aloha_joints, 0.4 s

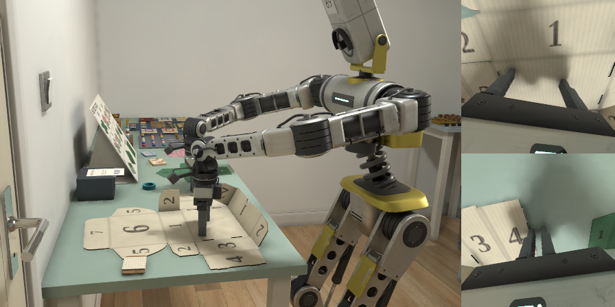R joints 67 44 -78 85 74 -84 41, 492 -247 12, 0 0 -100, -2 -100 0, 13. L joints 82 12 -99 62 88 -76 32, 531 56 15, 0 0 -100, -33 -94 0, 90. Torso joints 404. Base. Camera 799 1145 497, -29 -93 -25, -96 29 3
[1.423, 0.201, -1.736, 1.081, 1.533, -1.329, 0.562, 0.82, 1.176, 0.766, -1.368, 1.479, 1.292, -1.472, 0.723, 0.12, 0.404, 0.000, 0.000, 0.000]

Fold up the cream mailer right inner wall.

[1.398, 0.195, -1.745, 1.058, 1.530, -1.311, 0.547, 0.82, 1.233, 0.743, -1.338, 1.514, 1.327, -1.555, 0.765, 0.12, 0.403, 0.000, 0.000, 0.000]
